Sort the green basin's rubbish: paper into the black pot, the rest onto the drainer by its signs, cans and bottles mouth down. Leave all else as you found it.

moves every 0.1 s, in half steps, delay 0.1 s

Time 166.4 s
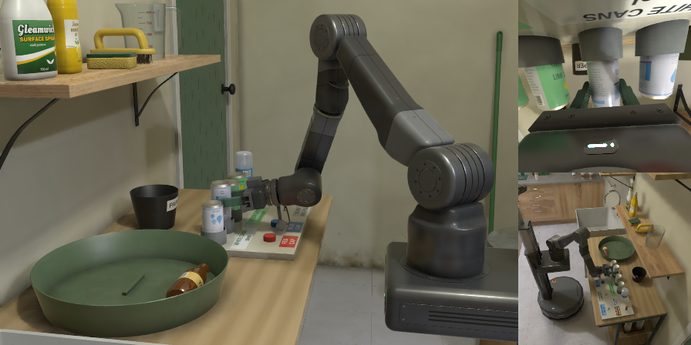C514 R473607616403518515484500401051e546504598

R502526499
R503518497
R502512496499500498500
R500506497
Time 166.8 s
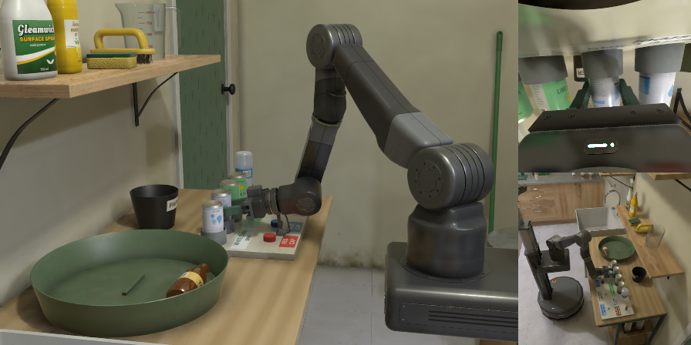C514 R473612616403519515484499401051e544508600

R502502499500500500500
hold
R502498499
hold
R502498499500500500517
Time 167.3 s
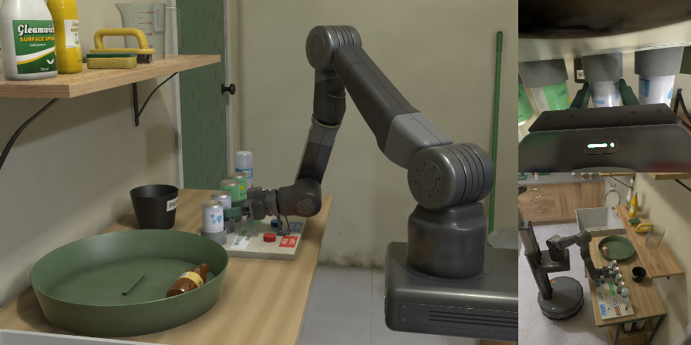C514 R473612616403519515484500401051e544508601

hold
hold
hold
hold
hold
